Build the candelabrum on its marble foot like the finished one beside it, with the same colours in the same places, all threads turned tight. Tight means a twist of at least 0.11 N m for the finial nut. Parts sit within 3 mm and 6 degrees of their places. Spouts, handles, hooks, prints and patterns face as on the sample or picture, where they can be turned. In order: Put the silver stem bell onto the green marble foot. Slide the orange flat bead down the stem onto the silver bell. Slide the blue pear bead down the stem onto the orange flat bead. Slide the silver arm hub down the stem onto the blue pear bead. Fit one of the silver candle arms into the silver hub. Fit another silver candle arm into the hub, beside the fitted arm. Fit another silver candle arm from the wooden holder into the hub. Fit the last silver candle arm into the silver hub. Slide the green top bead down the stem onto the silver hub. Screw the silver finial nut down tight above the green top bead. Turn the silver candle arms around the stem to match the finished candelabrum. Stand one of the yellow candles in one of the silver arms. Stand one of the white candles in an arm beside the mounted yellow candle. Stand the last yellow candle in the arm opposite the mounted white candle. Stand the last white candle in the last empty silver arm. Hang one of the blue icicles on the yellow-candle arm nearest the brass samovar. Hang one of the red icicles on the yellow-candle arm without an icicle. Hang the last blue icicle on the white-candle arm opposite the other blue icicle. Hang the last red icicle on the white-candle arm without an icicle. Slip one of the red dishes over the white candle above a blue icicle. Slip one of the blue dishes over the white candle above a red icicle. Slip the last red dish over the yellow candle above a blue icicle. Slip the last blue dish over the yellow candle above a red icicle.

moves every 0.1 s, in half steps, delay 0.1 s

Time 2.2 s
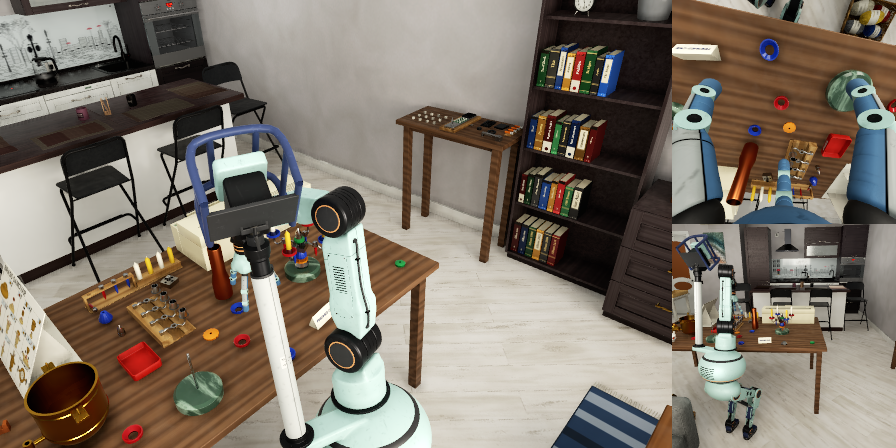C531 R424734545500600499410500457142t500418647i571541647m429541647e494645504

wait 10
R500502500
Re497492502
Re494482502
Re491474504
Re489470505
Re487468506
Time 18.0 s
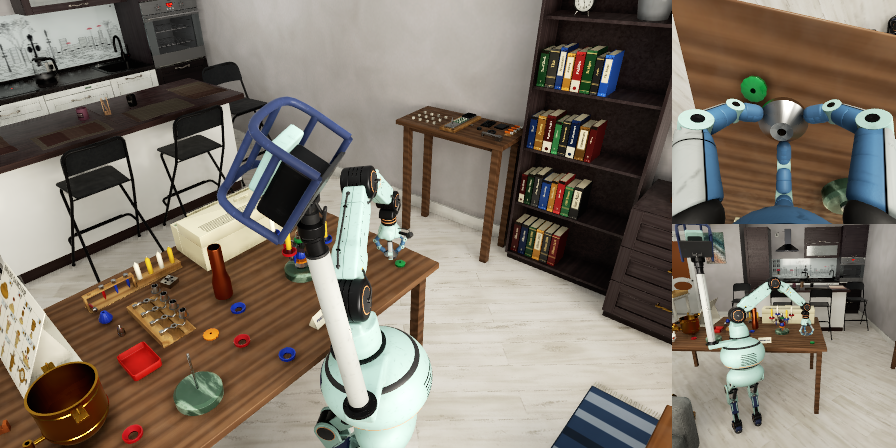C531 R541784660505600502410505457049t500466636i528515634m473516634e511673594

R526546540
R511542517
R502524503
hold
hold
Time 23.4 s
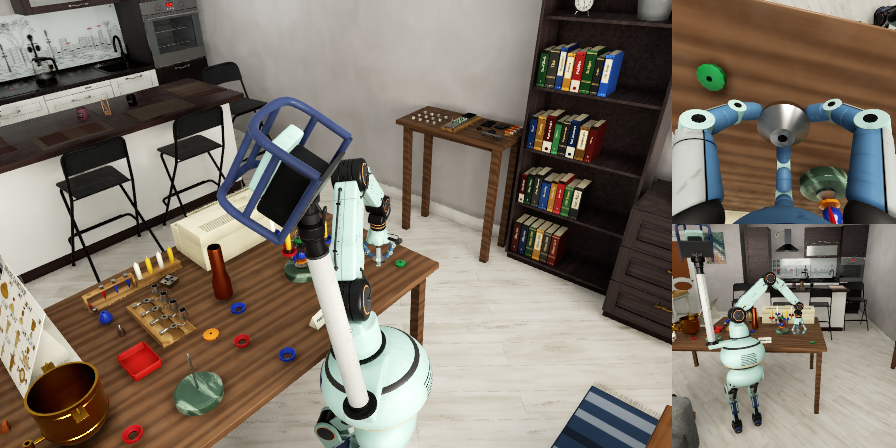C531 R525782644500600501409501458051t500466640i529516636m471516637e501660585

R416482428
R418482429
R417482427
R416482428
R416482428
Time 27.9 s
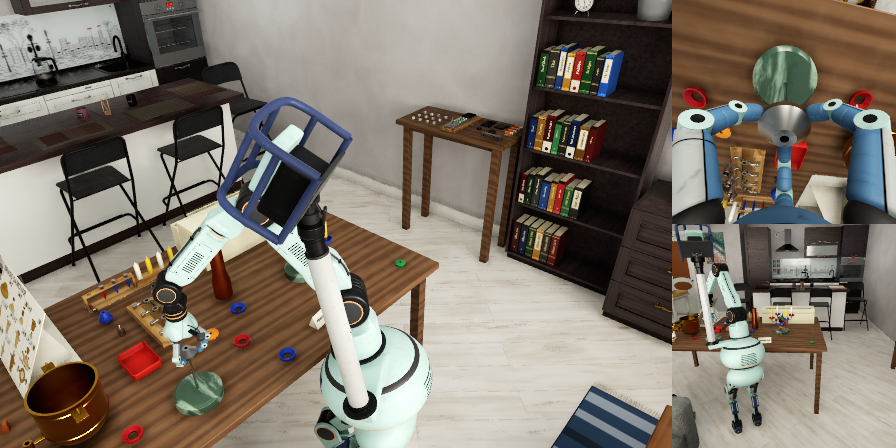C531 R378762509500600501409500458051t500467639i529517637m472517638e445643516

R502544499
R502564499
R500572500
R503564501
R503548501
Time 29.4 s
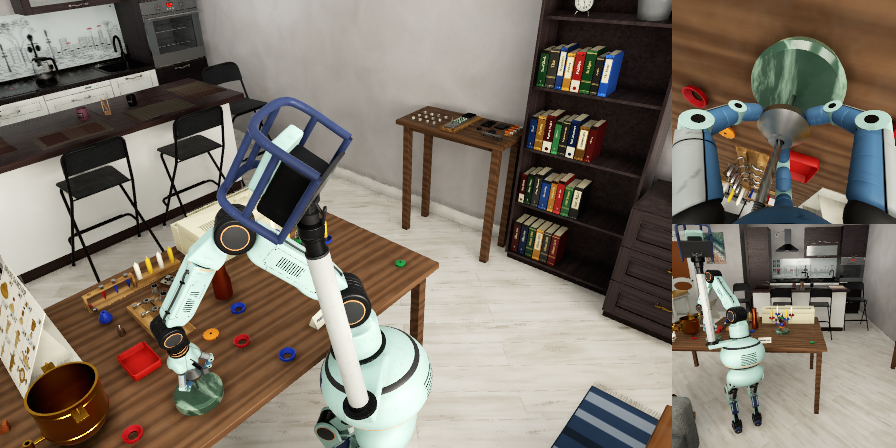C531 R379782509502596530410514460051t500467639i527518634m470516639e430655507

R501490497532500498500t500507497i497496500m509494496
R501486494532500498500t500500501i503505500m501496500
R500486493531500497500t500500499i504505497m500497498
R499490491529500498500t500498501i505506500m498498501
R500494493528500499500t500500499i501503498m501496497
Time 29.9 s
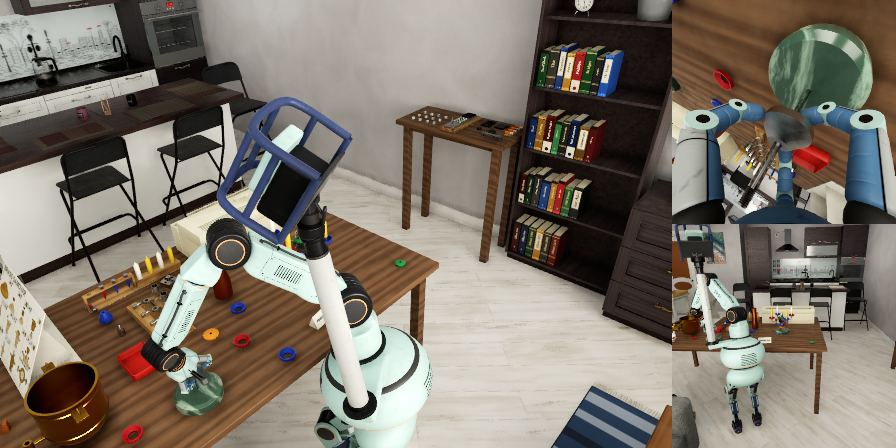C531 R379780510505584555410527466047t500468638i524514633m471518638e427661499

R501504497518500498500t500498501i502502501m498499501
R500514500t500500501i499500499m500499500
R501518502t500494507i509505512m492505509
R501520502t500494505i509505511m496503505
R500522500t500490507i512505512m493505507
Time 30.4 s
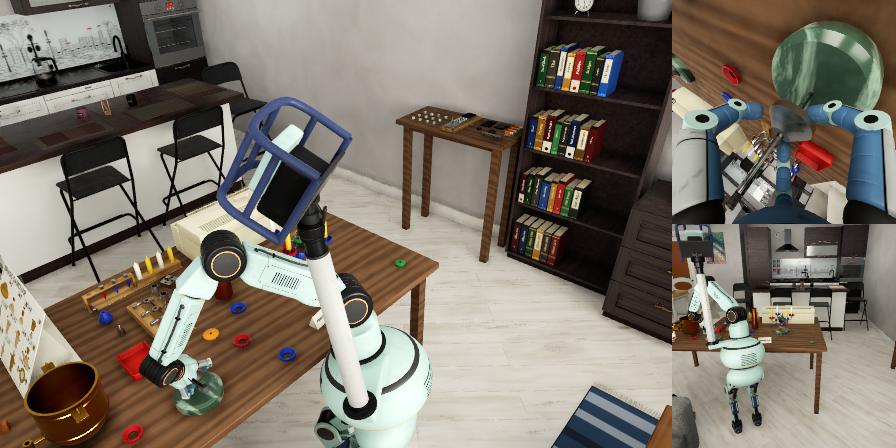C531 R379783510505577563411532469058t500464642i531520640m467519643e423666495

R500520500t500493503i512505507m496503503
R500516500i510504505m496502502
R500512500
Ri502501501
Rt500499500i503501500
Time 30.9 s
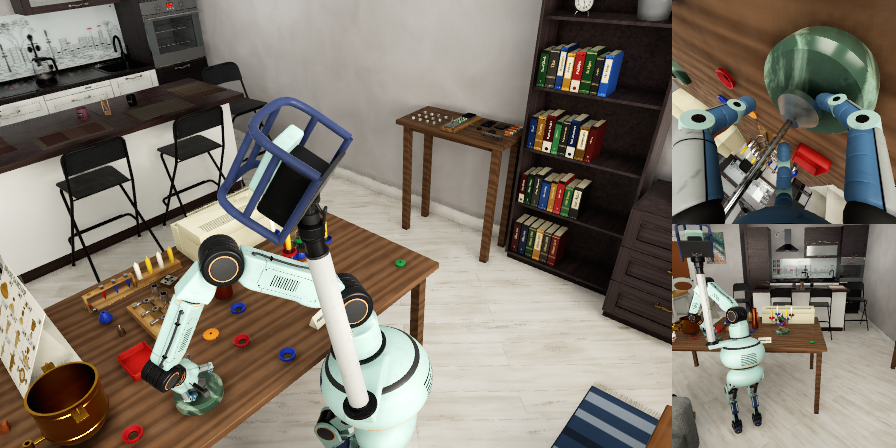C531 R379786509505578563410531468075t500456647i542524650m461522646e422669494

hold
Ri503501499m500501500
Ri502501499
R499504498i501501499
R500504493i501500499
R500502488i501500499
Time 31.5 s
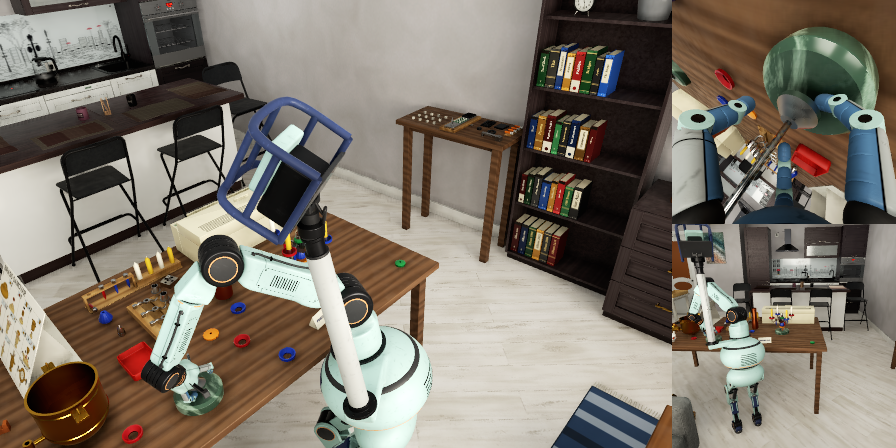C531 R379787509505578563410531468075t500455647i540523648m461523646e421669493

R499500487
R498500489i501501499
R499500491
R500500493i499500499
hold
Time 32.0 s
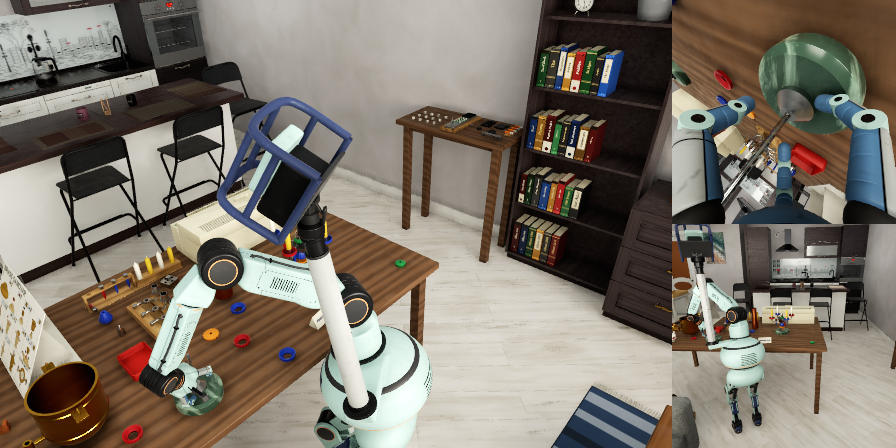C531 R379787506505577563410532469076t500455647i541524647m461523646e421670492

Ri498499500
hold
R500498500
R500490500496500500500
R499478498489500502500
R499462498482500502500
R498448497478500502500
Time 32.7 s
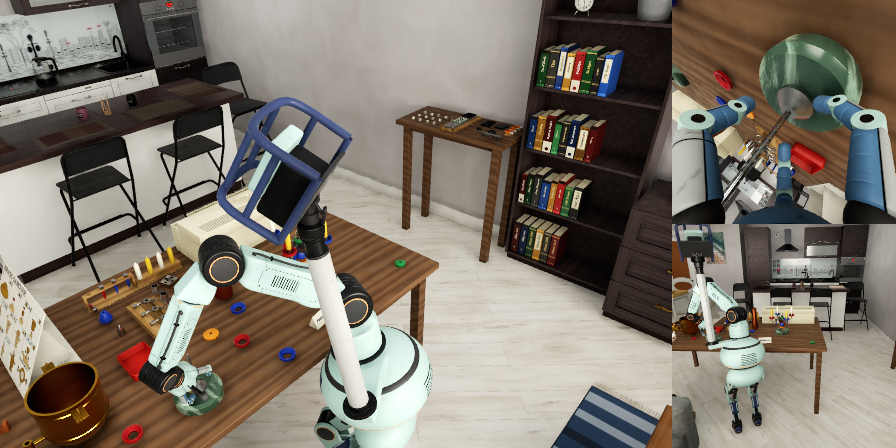C531 R379784505504581559410529467074t500455647i539522646m461523646e425664495

R500442496475500502500
R498442494475500502500
R497444495475500502500
R498442497475500502500
R498442497475500502500
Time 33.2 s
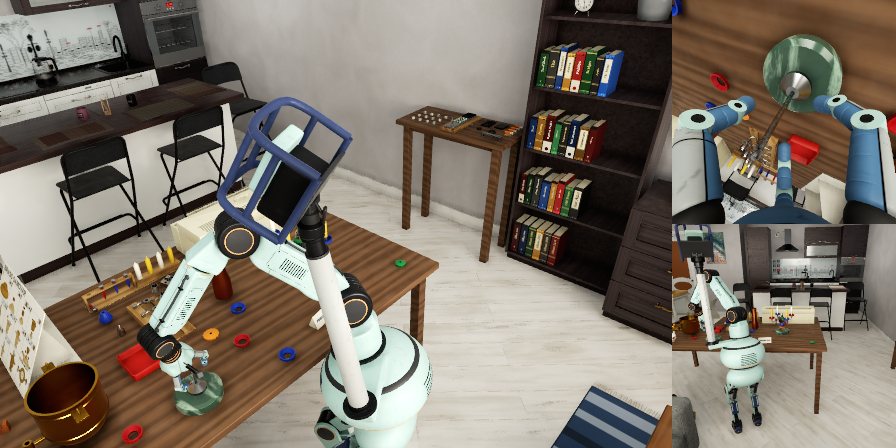C531 R378771504503591541410520461074t500455647i539522646m461523646e434653502

R498444497475500502500
R498448497476500503500
R499454498478500502500
R501466497484500501500
R499478498490500499500
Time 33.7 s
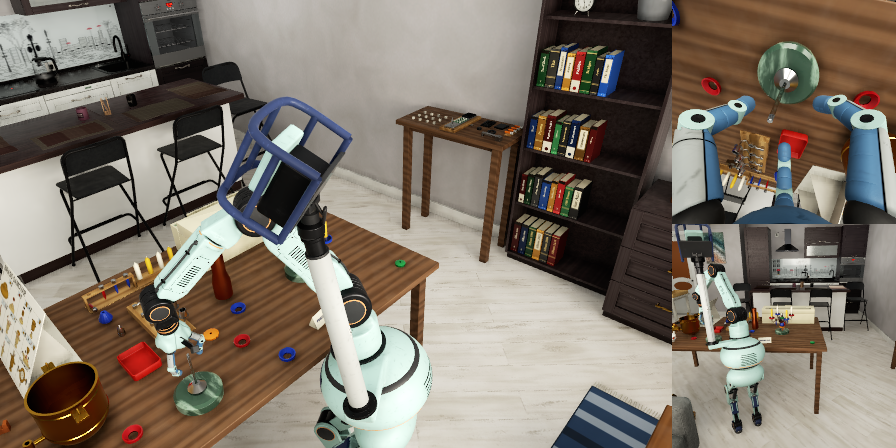C531 R378756502501598519410509458074t500455647i539522646m461523646e444644510

R499490498
hold
hold
Rt500499500m499500500
Rt500494502i505503502m495502502
Rt500485503i515509503m485508503
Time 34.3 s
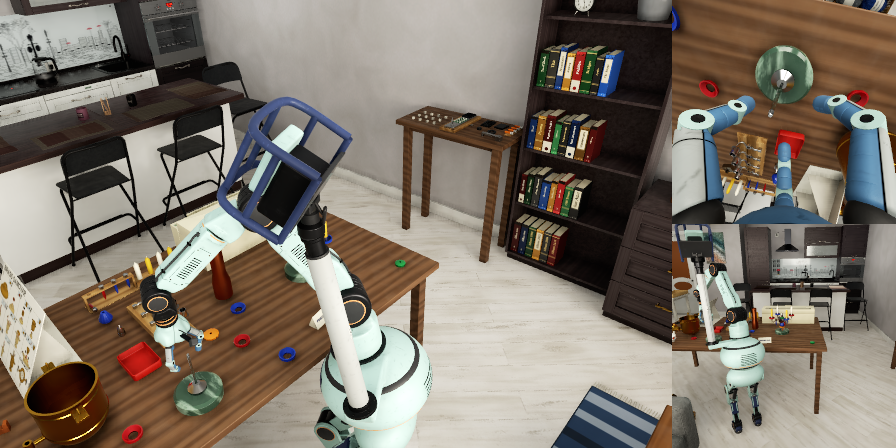C531 R378753501501599515410507458075t500454647i539523646m461523646e446643511

Rt500473502i522513502m478512502
Rt500473499i523514499m477513499
Ri518511497m481511497
Rt500489497i511506497
Rt500493498
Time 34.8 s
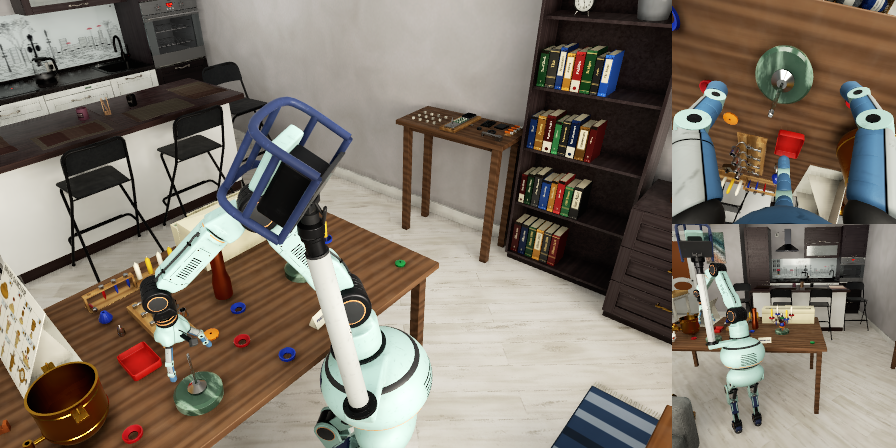C531 R378753501501599515410507458142t500421648i569540647m431540647e446643511

hold
Rt500499500
R499502503t500507500i495497500m505497500
R494510516498502501500t500514500i489494500m510494500
R485520536m510495500
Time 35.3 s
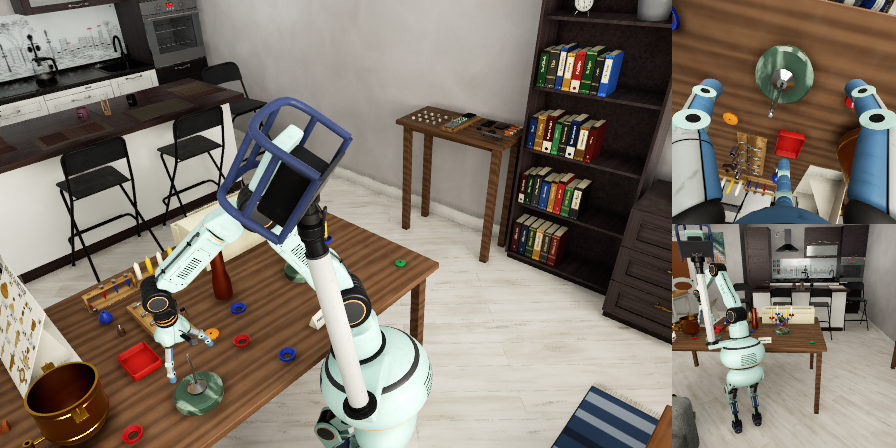C531 R378754502501599515410507458140t500421647i568539647m432539647e446643511

R477534560496500500500t500509500i490495500m509495500
R472544575t500506500i490494500m509495500
R473550584496500500500t500505500i490494500m509495500
R478552588496500500500t500505500i490494500m509495500
R484552589496500500500t500507500i490494500m509495500
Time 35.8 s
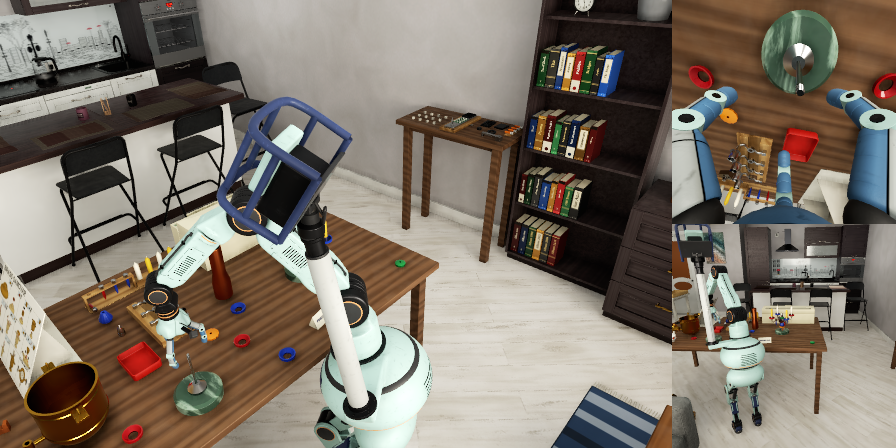C531 R371766522501600510410505458104t500436647i550529647m448530647e437649518

R486552590497500502500t500508500i490494500m509495500
R492552588497500502500t500508500i490494500m510494500
R498554589496500500500t500508500i496497500m510494500
R501552590496500500500t500508500i496497500m504498500
R505552589496500500500t500508500i496498500m504497500
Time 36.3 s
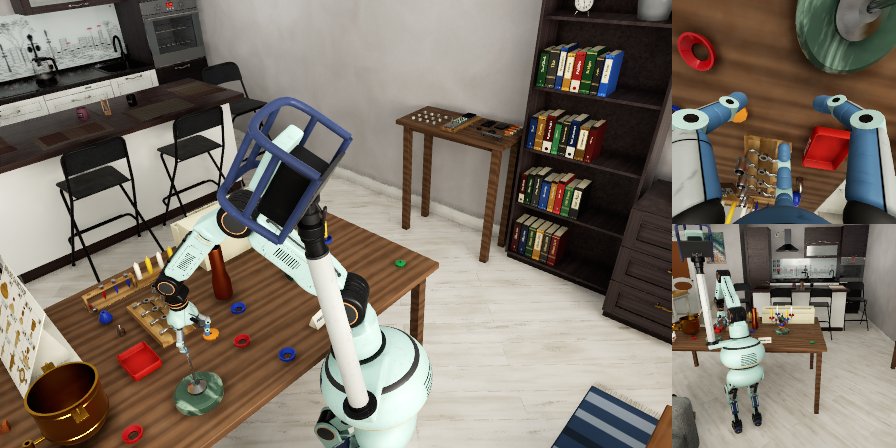C531 R368779544501600505409503458079t500447647i539522647m461523647e430656528

R512552590497500502500t500510500m503498500
R516550587497500502500t500505499i491495498m510494498
R520548582496500500500t500504500i499500500m502499500
R520542575t500507499i493496498m508496498
R517532556498500501500t500502500i503502500m497502500
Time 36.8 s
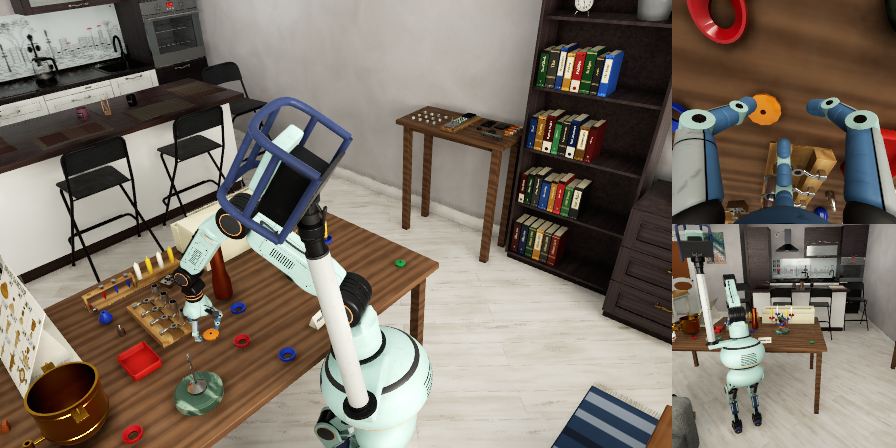C531 R372794569500600500410501457062t500459646i533519646m468519646e425668544

R513520535i503502500
R506510517
Ri502501501
hold
hold
R500514500
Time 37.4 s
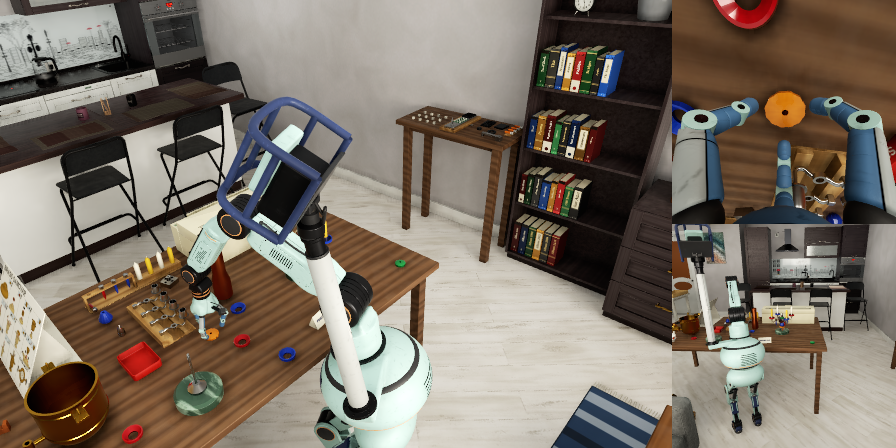C531 R373796574500600500410500457065t500459646i535521647m465520646e425670547

R497528499
R497532499
R500526500
R500514500
hold
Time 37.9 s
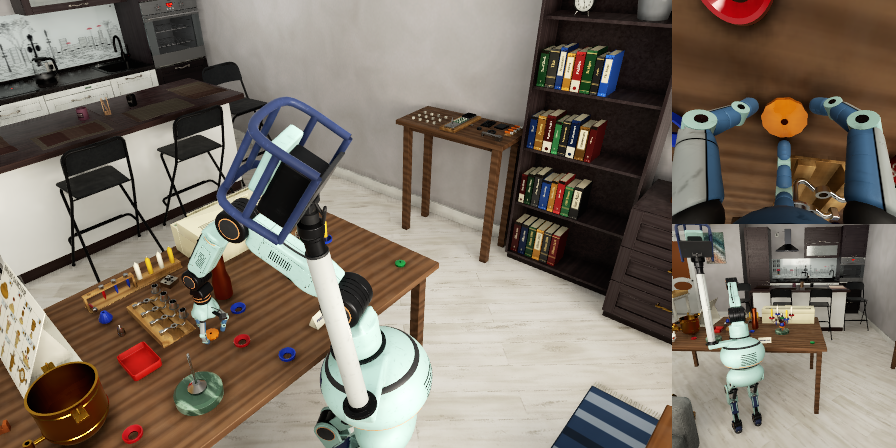C531 R373802574500600500410500457065t500459646i535520647m465520646e423673548

hold
Rt500504500i496498500m504498500
hold
Rt500504500
Rt500504500i496498500m504498500
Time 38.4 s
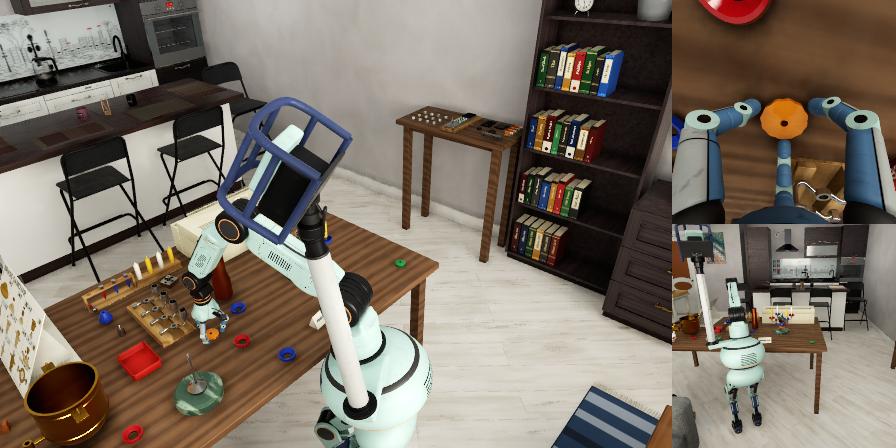C531 R373803574500600500410500457060t500462646i534519647m468519646e423674548

Rt500504500i496498500m503498500
Rt500504500i496498500m503498500
Rt500500501i499499500m500500501
Rt500504499i494497499m506496499
Rt500509497i488493496m512493496
Rt500513495i483490494m516490493
Rt500512496i485491494m515491494
Rt500511497i486492495m513492495
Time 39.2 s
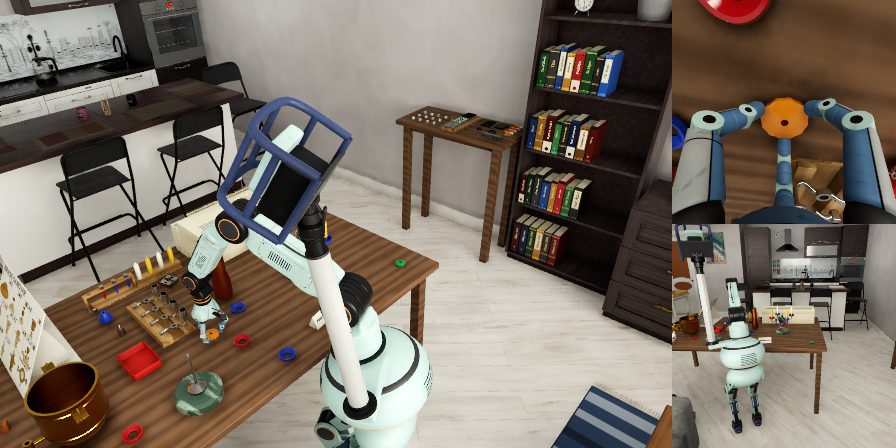C531 R373803574500600500410500457050t500467646i530517646m472516646e423674548

hold
Rm514492495
hold
R500496500
R501478497
R500456493
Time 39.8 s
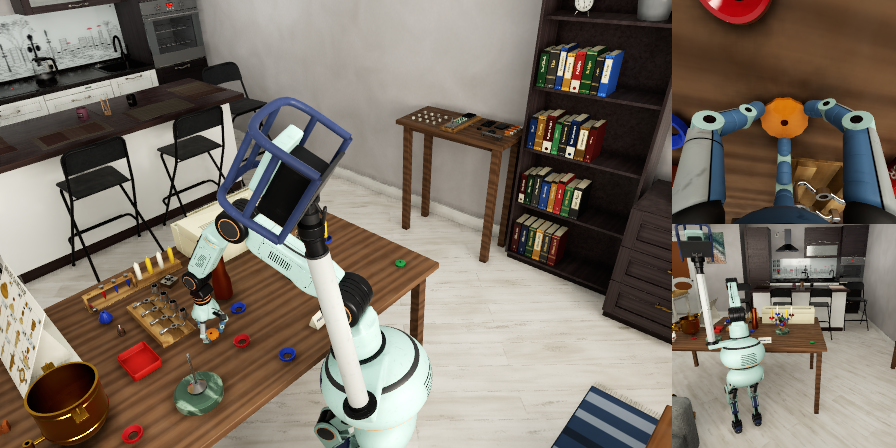C531 R373802574500600500410500457050t500467646i529517646m472516646e423674548

R500432478
R501418461i487492496m513492496
R502418440
R501430423t500510497
R502436415m513492495
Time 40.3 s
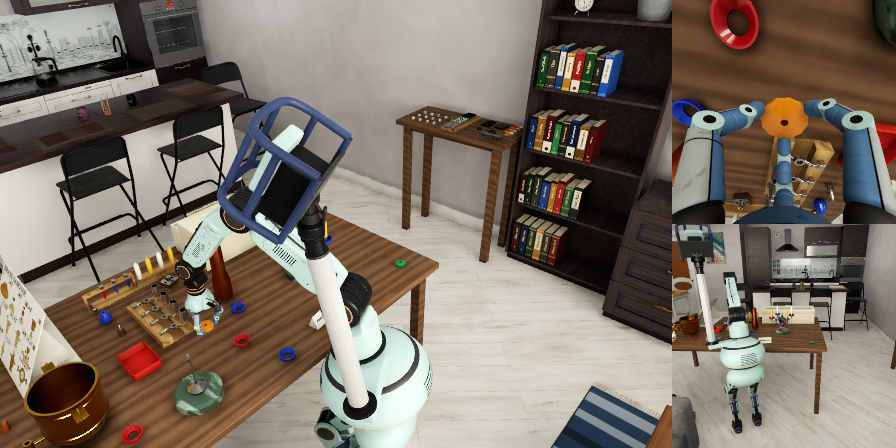C531 R374783563499600500410500457050t500467646i530517646m472516646e430661541

R501438413
R501440413m512492495
R501440413
R502442415
R501440413
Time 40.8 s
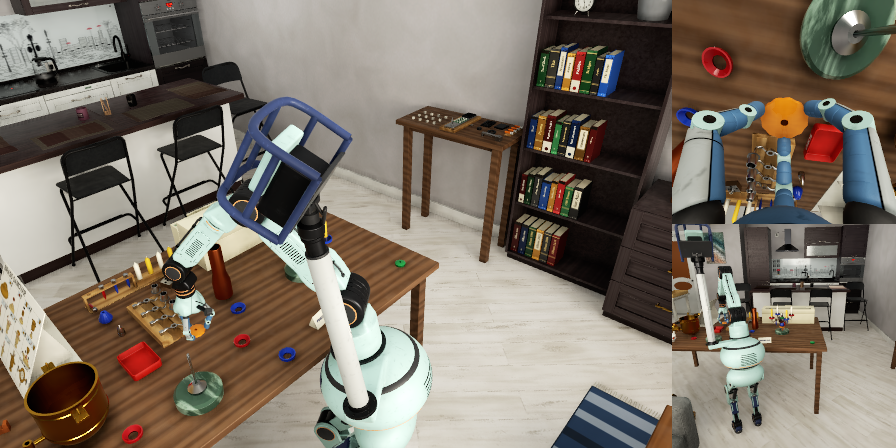C531 R375767540500600501410500457050t500467646i530517646m472516646e438649528

R503440412
R503440412498500501500
R502444418
R500450426
R499460443
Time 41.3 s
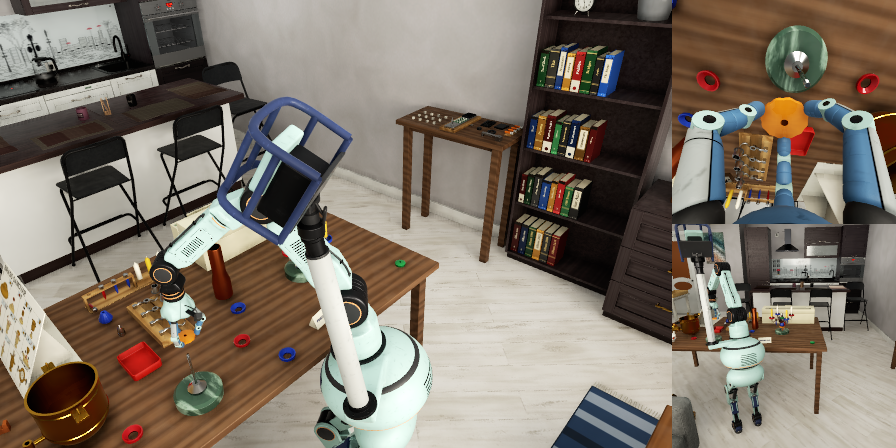C531 R376751517499600501409499457050t500467646i530517646m472516646e448641519

R502474463
R501488483
hold
hold
hold
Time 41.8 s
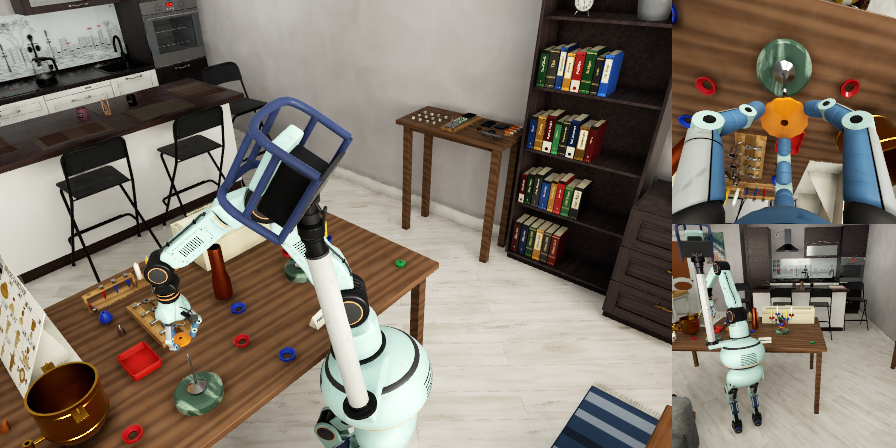C531 R376746510499600500409499457050t500467646i530517646m472516646e451640517

R504518495
R511536491501500497500
R512542490
R510538494
R507532496
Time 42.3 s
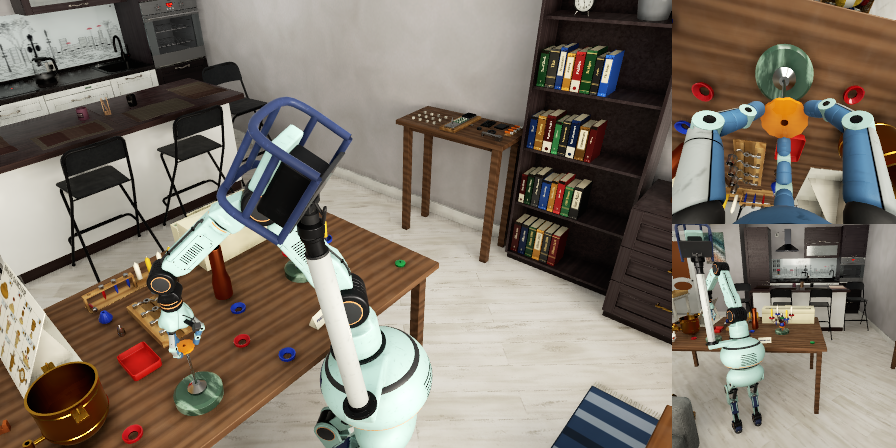C531 R378753509501600501410501457050t500467646i530517646m472516646e448641516

R503524498
R500516500
R501518502
R500534500i488492497
R500550500
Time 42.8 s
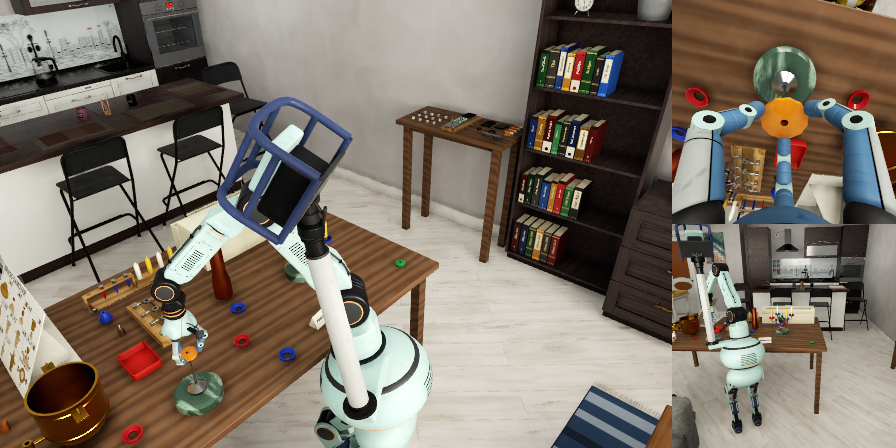C531 R379760508500600501409501457050t500467646i530517646m472516646e446643516

R500562500
R502568499
R502566499
R502558499t500509497i489493496m511493496
R502542499
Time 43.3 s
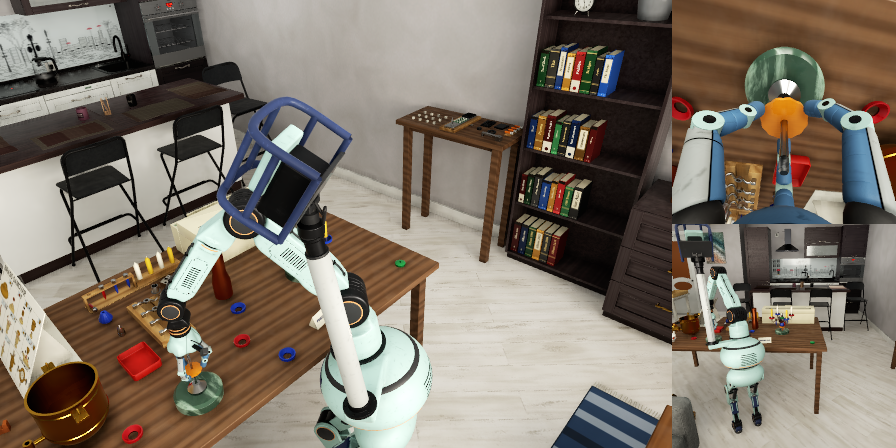C531 R379777508501600501409501458050t500467646i530517647m472516646e437649515

R502528499502500499500
R502514499511500498500
R502506496521500499500
R501504494523500499500
R502504496524500497500t500510497i489491496m513492495
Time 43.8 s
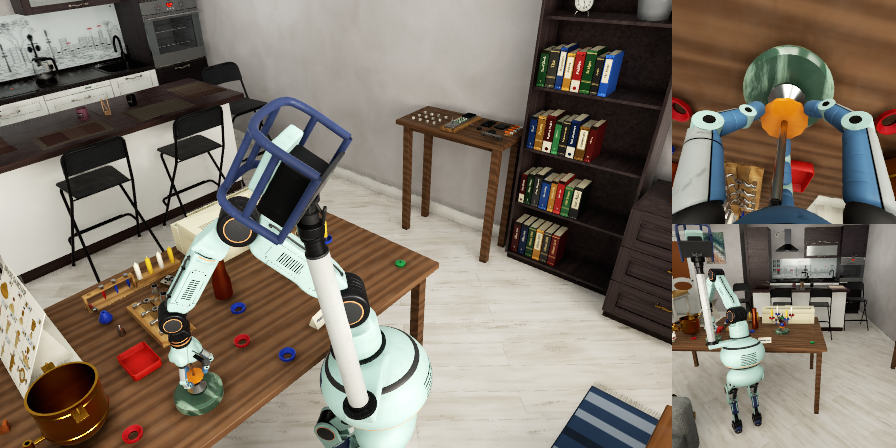C531 R379782508501599513409507458050t500467646i529517646m471516646e432654512

R502506496526500495500i489491496m514492495
R501506497527500497500t500511497m515492495
R503504498527500497500m516492494
R504502495528500496500t500509497i492493498m513494496
R503500498531500497500t500503499i497498500m504498499
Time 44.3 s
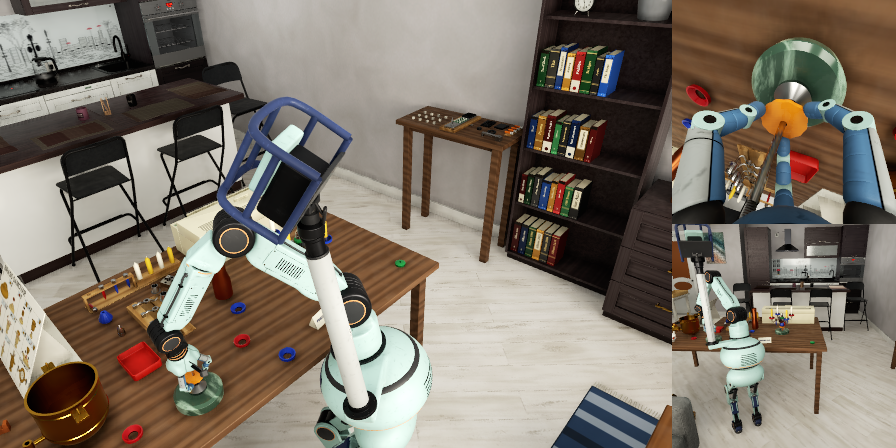C531 R379782508503595532410517460045t500471645i528516645m473515645e429656506

R503502501531500497500t500493502i499501500m497501501
R504502502529500498500t500491502i501503500m495502500
R501506502527500497500m495502500
R499508498518500498500i500501500m497501500
R501512497
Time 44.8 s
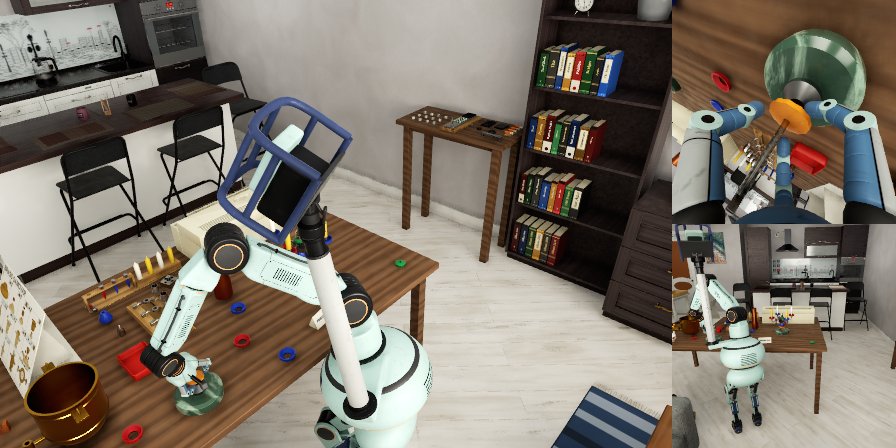C531 R379783508505583556410529466053t500466646i529518645m469516646e425664497

R500512500
R500512500
R499512498
R501512497
R502508499
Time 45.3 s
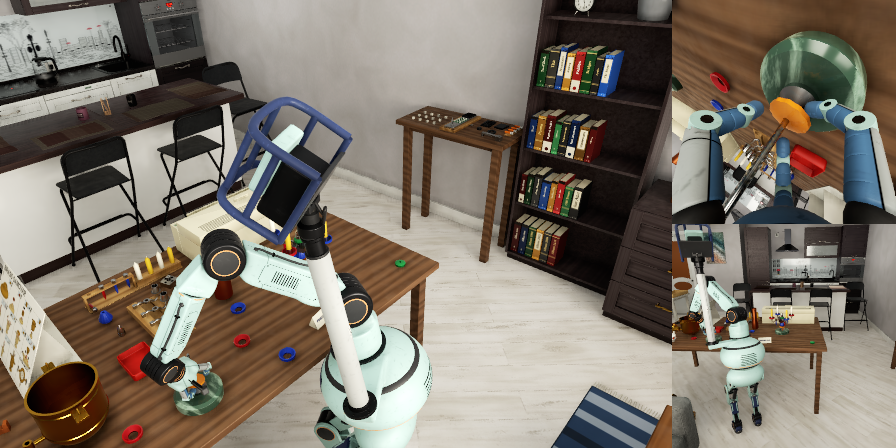C531 R379786508505582556410529466053t500466646i530518645m469516646e423666496

R500506500
hold
hold
hold
R501500497
R500500493
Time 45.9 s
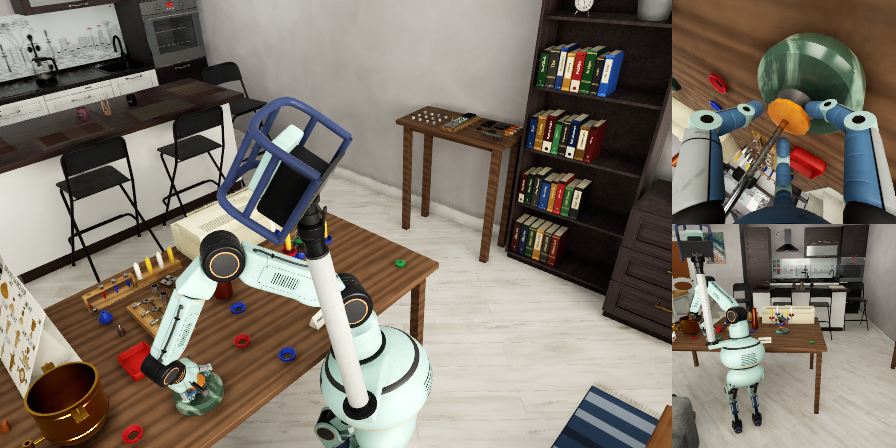C531 R379787508505582556410529466053t500466646i530518645m469516646e423667495

R501500490
R500500488t500499501i500500501m499501501
R498500489t500498501i501500501
R498500489i502500501
Rm500501500
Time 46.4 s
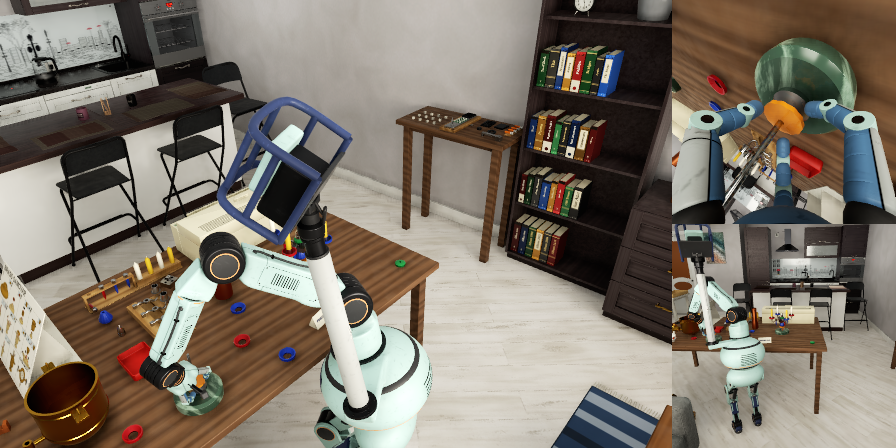C531 R379787505505582556410529466055t500465647i530518646m468517646e423667494

hold
hold
R500484500494500502500
R499468498487500501500
R499448498479500501500
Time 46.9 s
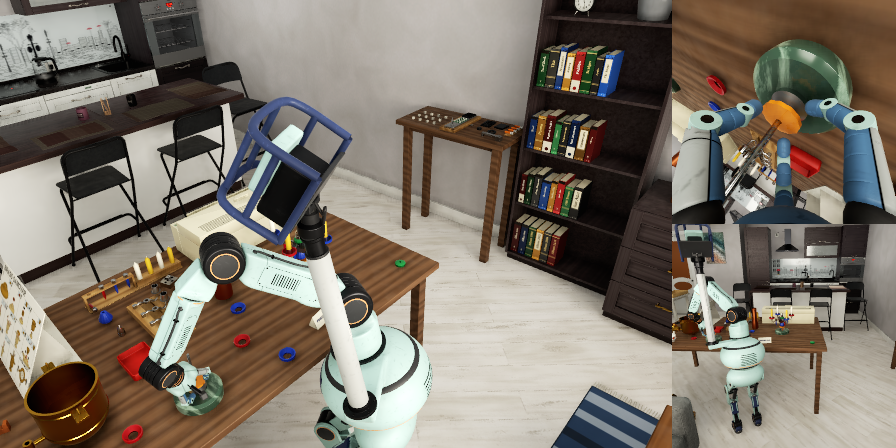C531 R379786504505583555410528466056t500464647i531518646m468518646e423666494

R498434497475500502500
R498428497473500503500
R500428496473500503500
R498426497472500501500
R497426499472500501500t500499500m500501500
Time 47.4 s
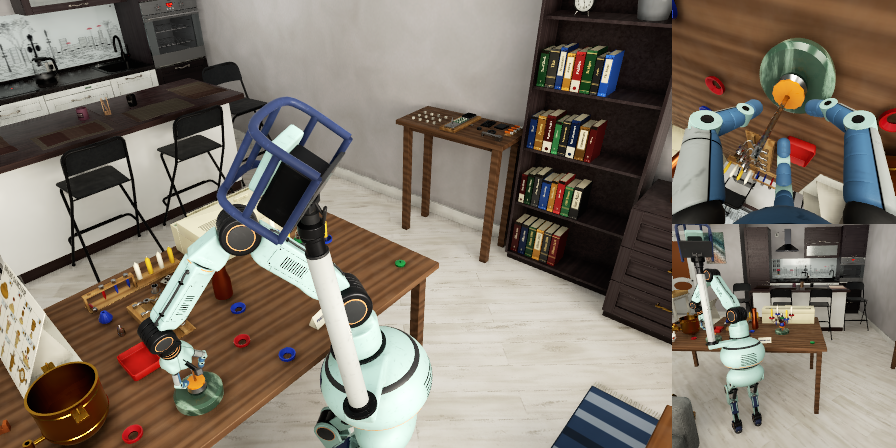C531 R378769503503594535410518460056t500464647i531518646m468518646e435651503

R495428503472500501500
R494434509473502503500
R493440514473502503500
R492448517476500503500
R492464517482500502500
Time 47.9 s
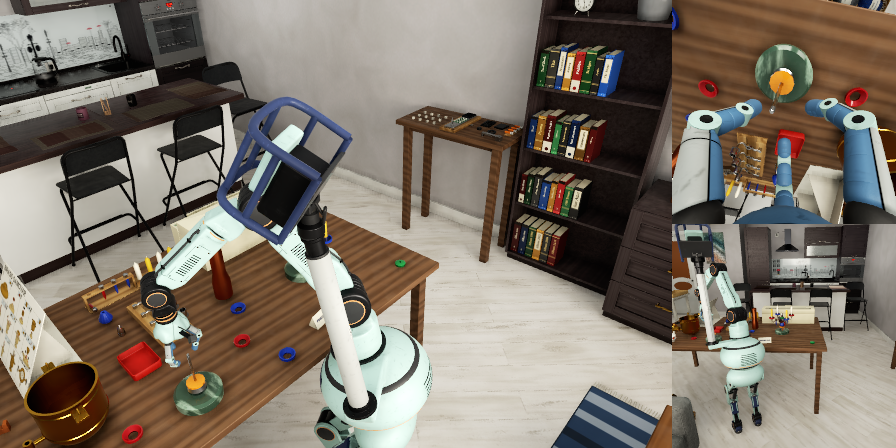C531 R377751503501600510409505458057t500463647i531518646m468519646e447642512

R494478513488500500500
R497490507
R498496501498500501500
hold
hold
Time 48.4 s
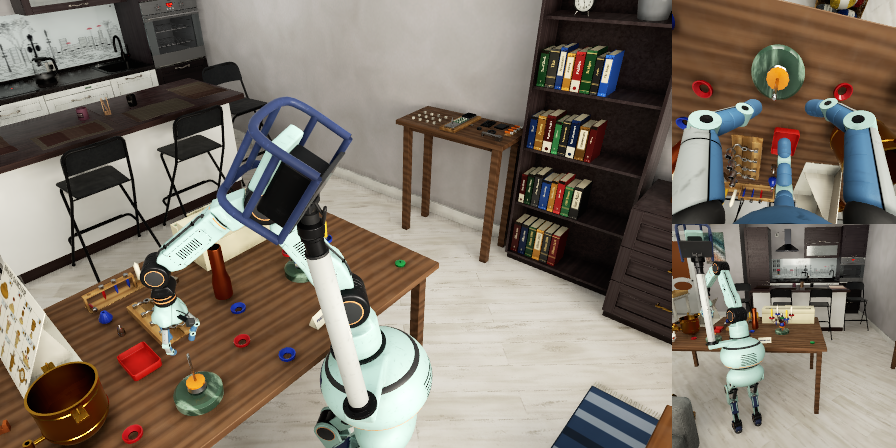C531 R376745505500600500410500457057t500463647i531518646m468519646e450640515

hold
B498500502
B495500506
B490500510
B486501514
B483501518
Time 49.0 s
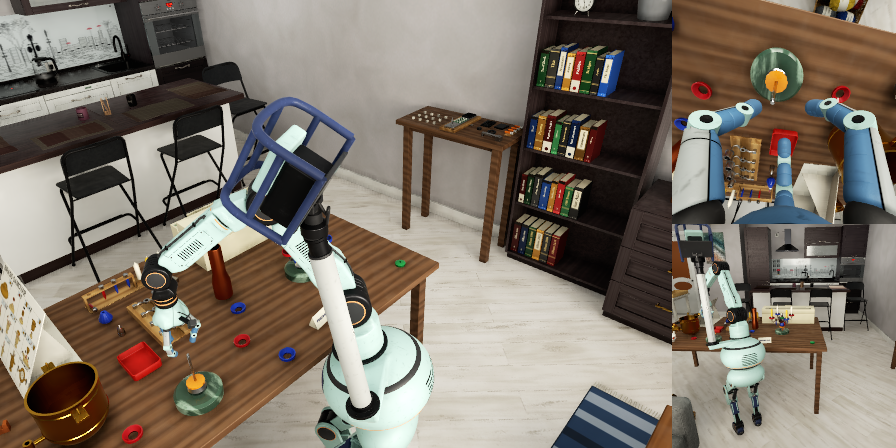C531 R378745503500600500410500456057t500463647i531518646m468519646e452640514

B479501523
B475500526
B471500530
B467500534
B463501538
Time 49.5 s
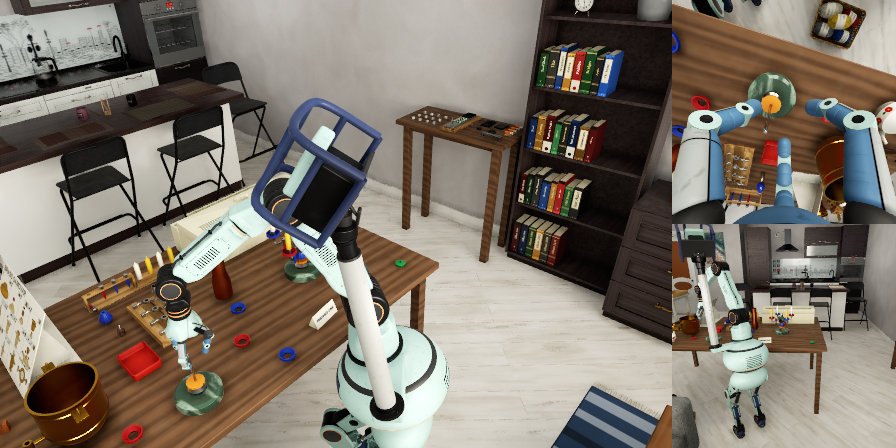C531 R393745489500600500415500447057t500463647i531518646m468519646e468640506

B460501542
B457500546
B455500548
B451500552
B447499555
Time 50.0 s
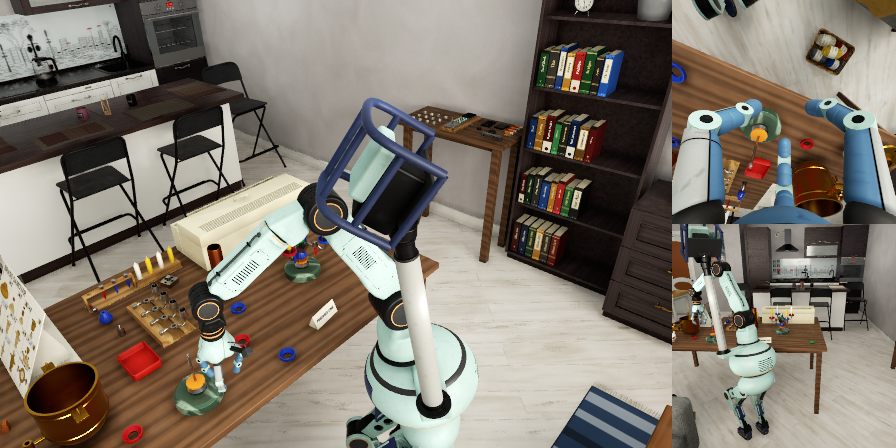C531 R418745470500600500424500435057t500463647i531518646m468519646e488640499

B445499558
B443499561
B440499563
R501500502 B438499565
B435499569
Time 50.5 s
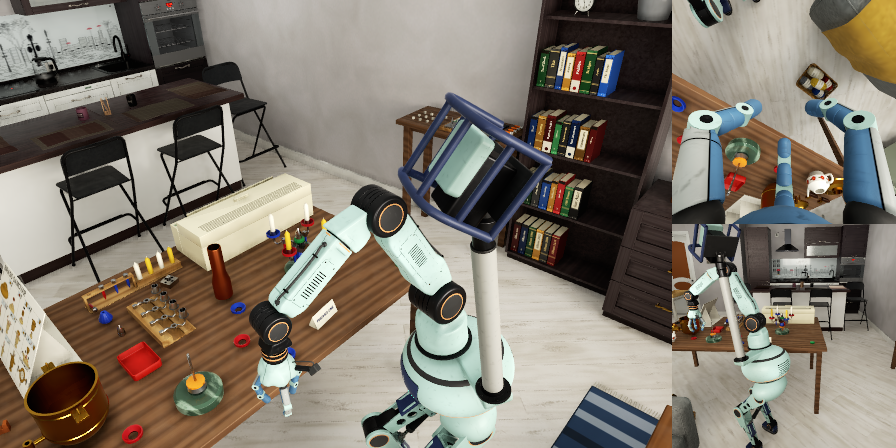C531 R460745450500600500440500420057t500463647i531518646m468519646e521640494

B433499570
B431499573
B430499574
B428498576
B427498577
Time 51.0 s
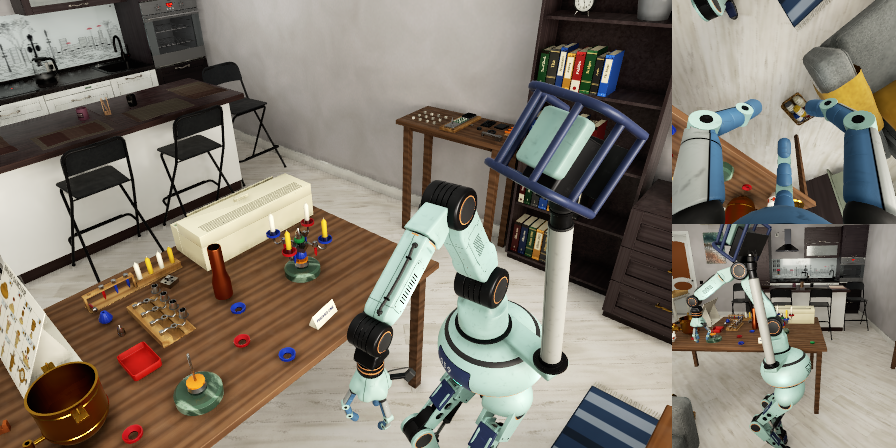C531 R515745439500600500464500407057t500463647i531518646m468519646e562640498

B426498578
B425498579
B424498579
B423498580
B425498579
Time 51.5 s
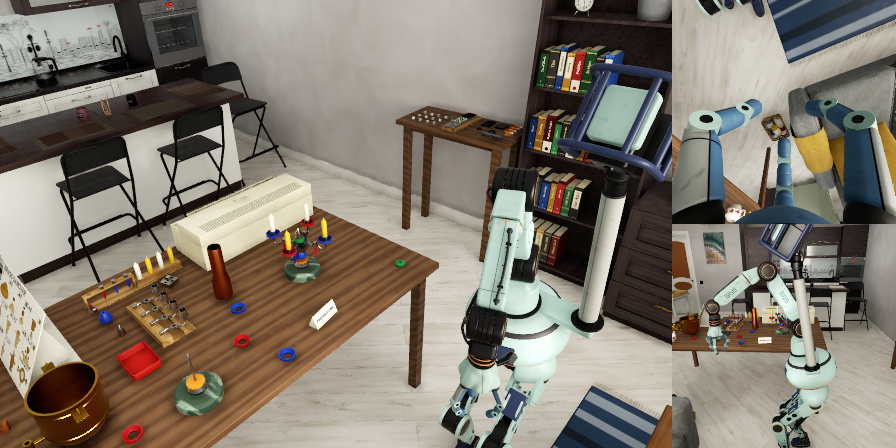C531 R577746445500600500493500400057t500463647i531518646m468519646e605640515

B424497581
B424497581
B425498579
B424498580
B426498579
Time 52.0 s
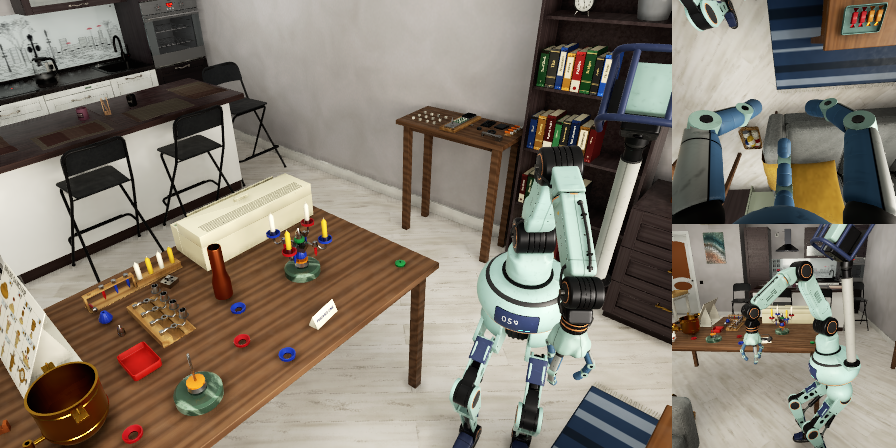C531 R635745469500600500523500403057t500463647i531518646m468519646e641640544

B427498577
B428498575
B429498575
B431499573
B432499571
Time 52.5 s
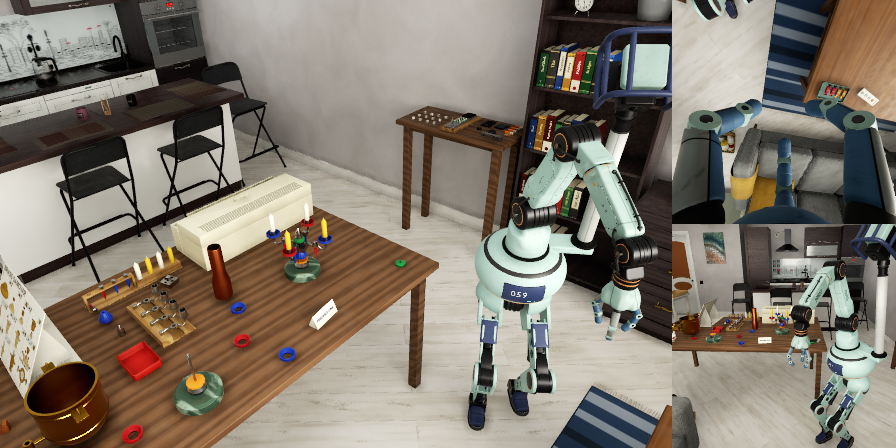C531 R682745507500600500550500413057t500463647i531518646m468519646e665640581

B434499569
B438499566
B439499565
B441499562
B444499559
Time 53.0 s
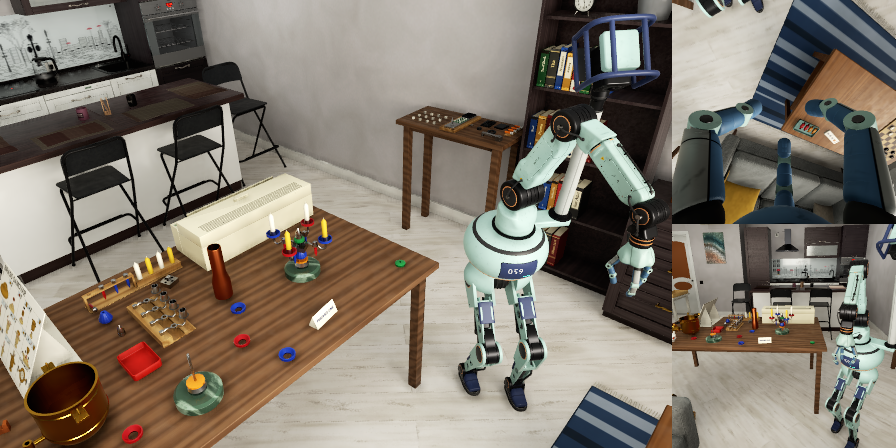C531 R712745551500600500570500429057t500463647i531518646m468519646e678640618

B448500555
B450500553
B453500550
B456500547
B459500543
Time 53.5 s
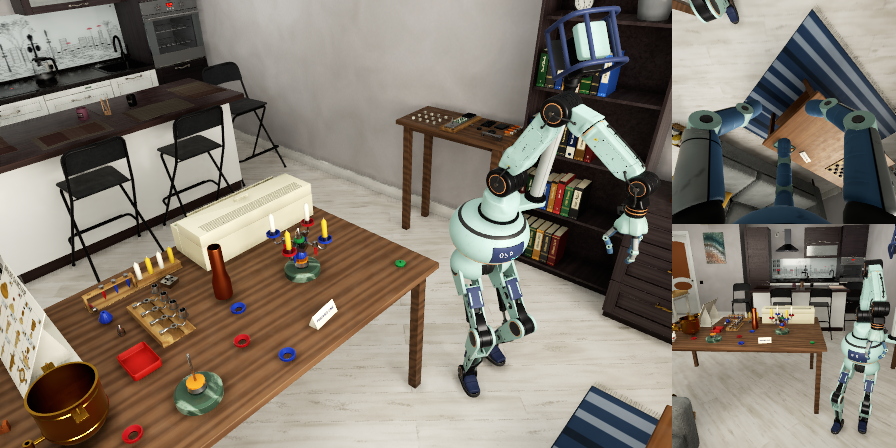C531 R728745592500600500584500445057t500463647i531518646m468519646e681640650

B462501539
B466501535
B470500532
B474500528
B478501524
